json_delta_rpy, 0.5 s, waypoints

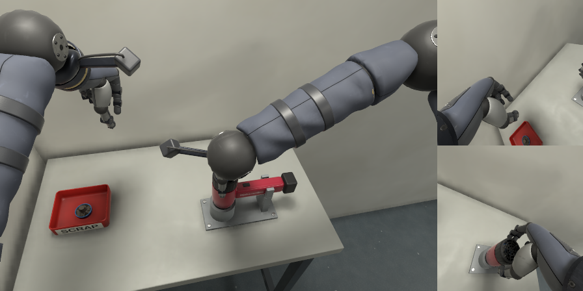R 540 -65 154, -1 0 -100, 73 -68 0, 64, tips 15 7 125, 24 86 125, 7 86 125, -10 41 63, -22 40 56. L 691 100 299, 0 0 -100, -80 60 0, 12, tips 15 -27 124, 15 -66 125, 7 -44 75, -10 -40 66, -21 -39 59. Base. Camera 248 171 658, 55 -40 -73, -56 -83 4

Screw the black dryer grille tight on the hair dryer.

{"right": {"position": {"x": -1.4, "y": -0.7, "z": 0.3}, "rotation": {"roll": 0.4, "pitch": -0.4, "yaw": 61.4}, "thumb": {"thumb_x": -0.3, "thumb_y": 0.4, "thumb_z": 0.0}, "index": {"index_x": 0.0, "index_y": -0.2, "index_z": 0.0}, "middle": {"middle_x": 0.0, "middle_y": 0.2, "middle_z": 0.0}, "ring": {"ring_x": 0.0, "ring_y": 0.1, "ring_z": 2.9}, "little": {"little_x": 1.0, "little_y": -1.0, "little_z": 3.0}}, "left": {"position": {"x": 0.3, "y": 0.0, "z": -0.4}, "thumb": {"thumb_x": 0.3, "thumb_y": -0.5, "thumb_z": 0.0}, "index": {"index_x": 0.5, "index_y": 0.4, "index_z": 0.0}, "middle": {"middle_x": -0.4, "middle_y": 0.1, "middle_z": -0.7}, "ring": {"ring_x": 0.0, "ring_y": -0.1, "ring_z": 0.1}, "little": {"little_x": 0.5, "little_y": 0.0, "little_z": -0.2}}, "base": {"forward": 0.1, "left": 0.0, "turn_left": 0.0}}
